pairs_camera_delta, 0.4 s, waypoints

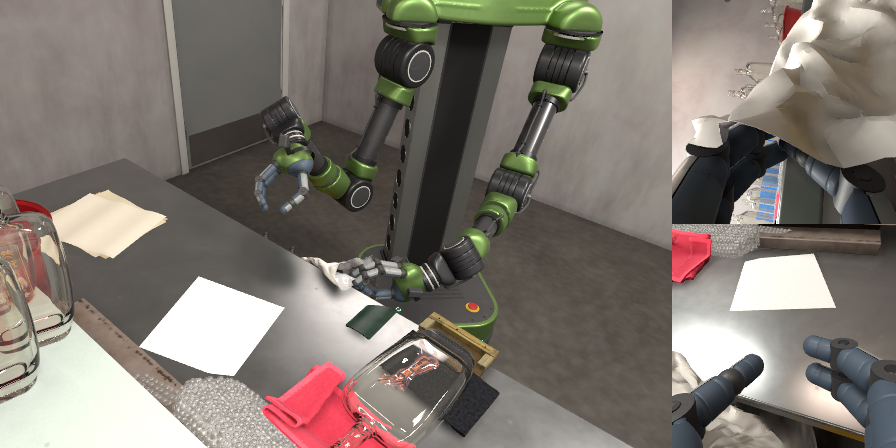R -130 -41 1031, -31 86 -40, -95 -23 23, 30, tips 0 -24 145, 12 23 147, -12 23 146. L 46 117 1008, -94 -8 -32, -22 87 44, 0, tips 0 5 146, 12 -4 147, -12 -2 147. Camera 1403, 7 -83 -55

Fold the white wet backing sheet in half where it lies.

R: position x=+0 y=+0 z=+0 index index_x=+0 index_y=+0 index_z=+0 middle middle_x=+0 middle_y=+0 middle_z=+0 | L: position x=+10 y=-8 z=+6 rotation rx=-3.7 ry=-0.8 rz=-3.4 thumb thumb_x=+0 thumb_y=-25 thumb_z=-15 index index_x=+0 index_y=+19 index_z=-10 middle middle_x=+0 middle_y=+19 middle_z=-10
